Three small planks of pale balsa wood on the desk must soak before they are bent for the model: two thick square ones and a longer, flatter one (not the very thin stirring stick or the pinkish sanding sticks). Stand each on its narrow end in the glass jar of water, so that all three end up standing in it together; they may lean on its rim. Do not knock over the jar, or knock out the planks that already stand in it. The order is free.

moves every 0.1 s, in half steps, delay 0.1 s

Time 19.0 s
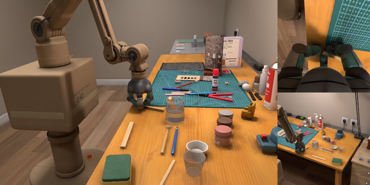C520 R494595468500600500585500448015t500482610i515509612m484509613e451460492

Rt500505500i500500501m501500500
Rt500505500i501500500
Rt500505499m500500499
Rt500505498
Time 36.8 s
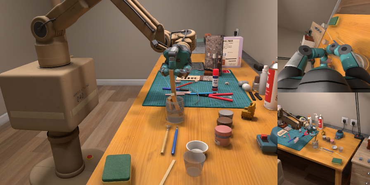C520 R523550431461530413512595527009t500492607i516509614m484509614e464472504

R500518503
R500508500
R500502500
hold
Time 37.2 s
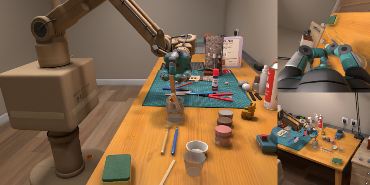C520 R523553432461530413513595527009t500492607i516509614m484509614e466475504

hold
Rt501500500i494496494m506496494
Ri498499498m502499498
Ri501500500m500500499
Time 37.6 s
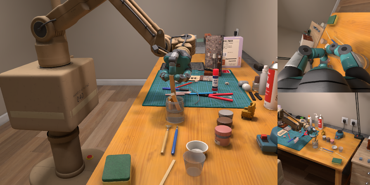C520 R523553432461530413513595527009t500492607i516509614m484509614e466475504

Rt500499500i501501499m499501499
Rt500498500i502501498m498501497
Ri502501497m497502497
Rt500496500i504502498m496502498
